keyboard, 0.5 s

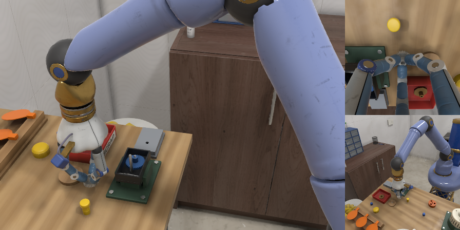R -171 558 558, -1 100 0, -73 0 68, 8, tips 0 -12 146, 11 6 146, -10 5 147. Camera 600, -1 60 80, 100 1 0

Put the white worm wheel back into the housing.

> d34 r58 w4 x8
